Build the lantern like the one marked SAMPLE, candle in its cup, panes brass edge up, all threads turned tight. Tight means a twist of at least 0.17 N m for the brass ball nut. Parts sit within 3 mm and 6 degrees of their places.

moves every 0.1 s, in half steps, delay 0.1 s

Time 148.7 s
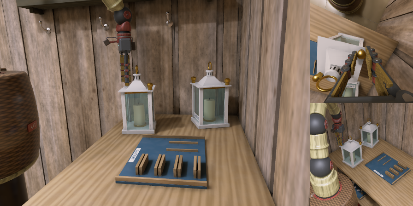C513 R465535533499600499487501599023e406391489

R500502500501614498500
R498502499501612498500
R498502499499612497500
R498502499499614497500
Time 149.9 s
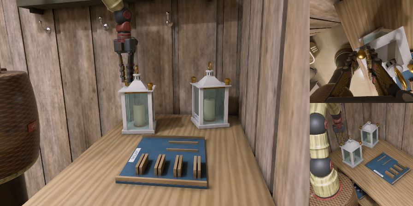C513 R465535533500600500585501447023e405391489

R497502498500512500500
hold
hold
hold
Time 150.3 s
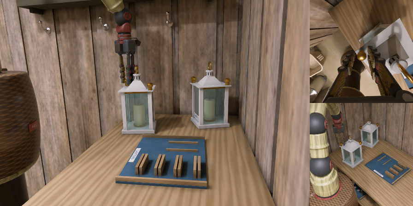C513 R465536533499600500576501435035e406391489

hold
hold
hold
hold
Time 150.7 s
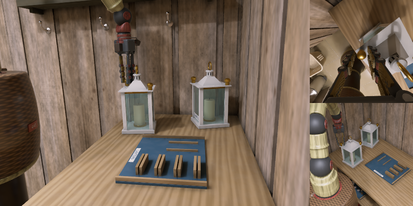C513 R465536533500600500576501435035e405391489

hold
R498496495
hold
R497496496
hold
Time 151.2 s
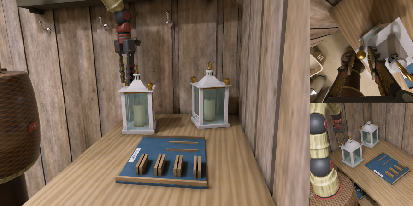C513 R465536532500600500576501435035e405391489

hold
R498496499500476500500
R499496497500450500500
R497496496500420500500
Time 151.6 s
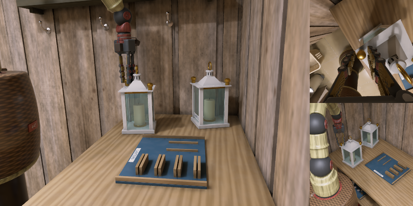C513 R465535533500600500583501443035e405391489

R497496496500402500500
R497496498500392500500
R498496499502390501500
R497498498502388501500
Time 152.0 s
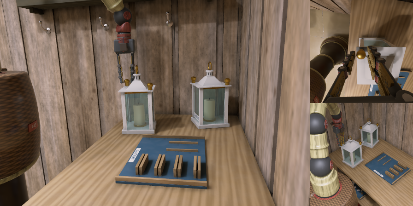C513 R465535533500600500600500507035e405391489

R497496496500388500500
R497496496500388500500
R498496499500388500500
R498498499502388501500
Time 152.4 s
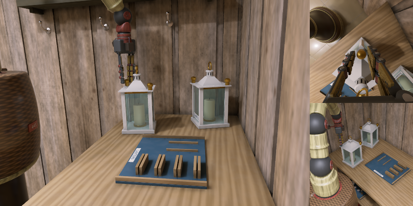C513 R465535532499600500566501575035e405391489

R497496498502388501500
R497496496500388500500
R497496496500388500500
R497496498500390500500
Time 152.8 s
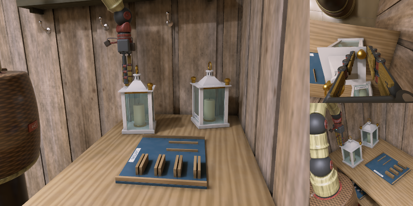C513 R465535532500600500495500600035e405391489

R498496499500390500500
R499496497500388500500
R499498497500388500500
R497498496500388500500
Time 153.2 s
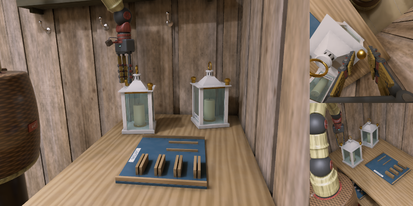C513 R465535533500600499427500568035e405391489

R497496498500388500500
R497496498500388500500
R497496498500388500500
R497498496500388500500
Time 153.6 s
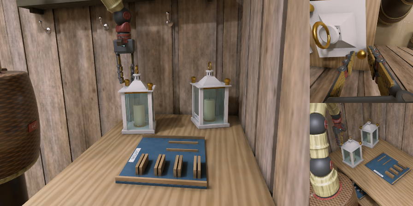C513 R465535533500600499400500497035e405391489

R499496497502390501500
R499496497502390501500
R497496498500388500500
R497496498500388500500
